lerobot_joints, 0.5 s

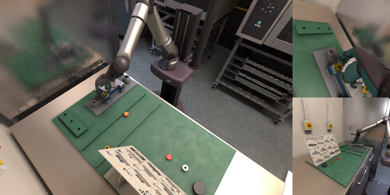R joints 44 30 57 100 -69 62 94, 561 -89 113, 0 0 -100, 58 -81 0, 17, tips 12 29 124, 25 63 125, 7 61 124, -10 43 56, -22 41 51. Torso joints 596. Base. Camera 849 449 817, -47 -38 -79, -65 76 2
{"j1.pos": 43.9, "j2.pos": 29.9, "j3.pos": 57.0, "j4.pos": 99.7, "j5.pos": -68.7, "j6.pos": 62.4, "j7.pos": 94.3, "grip.pos": 18, "thumb_x.pos": 11.6, "thumb_y.pos": 29.3, "thumb_z.pos": 123.6, "index_x.pos": 24.6, "index_y.pos": 62.9, "index_z.pos": 125.4, "middle_x.pos": 6.8, "middle_y.pos": 60.5, "middle_z.pos": 124.4, "ring_x.pos": -9.9, "ring_y.pos": 43.1, "ring_z.pos": 55.6, "little_x.pos": -21.9, "little_y.pos": 41.4, "little_z.pos": 50.9, "t1.pos": 596.0, "forward.pos": 0.0, "left.pos": 0.0, "turn_left.pos": 0.0}

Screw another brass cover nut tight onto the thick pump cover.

{"j1.pos": 42.6, "j2.pos": 30.0, "j3.pos": 56.0, "j4.pos": 99.1, "j5.pos": -68.3, "j6.pos": 63.9, "j7.pos": 96.0, "grip.pos": 3, "thumb_x.pos": 28.6, "thumb_y.pos": 56.4, "thumb_z.pos": 112.5, "index_x.pos": 20.6, "index_y.pos": 46.9, "index_z.pos": 119.4, "middle_x.pos": 5.9, "middle_y.pos": 49.3, "middle_z.pos": 119.1, "ring_x.pos": -10.0, "ring_y.pos": 42.4, "ring_z.pos": 56.0, "little_x.pos": -21.4, "little_y.pos": 41.1, "little_z.pos": 51.6, "t1.pos": 596.0, "forward.pos": 0.1, "left.pos": 0.1, "turn_left.pos": 0.0}
